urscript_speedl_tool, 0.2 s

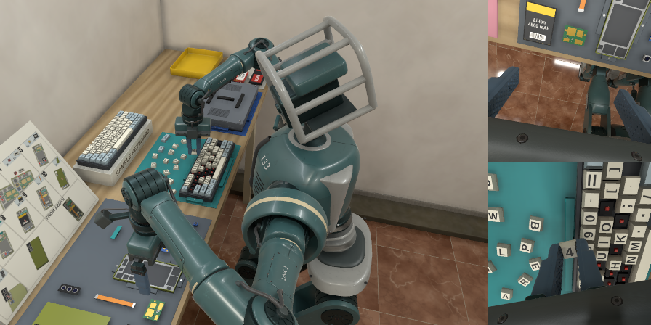R -133 833 1067, 0 100 1, 100 0 2, 18. L -149 683 495, 0 100 0, 22 0 98, 110. Base. Camera 887, 3 64 77, 100 -4 0

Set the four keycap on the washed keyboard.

speedl(in_tool([-0.126, -0.011, 0.000, 0.01, -0.03, -1.90]), a=5) # right
rq_move(223) # right
speedl(in_tool([0.000, 0.000, 0.000, 0.00, 0.00, 0.00]), a=5) # left
rq_move(0) # left
set_base([0.000, 0.000, 0.00])
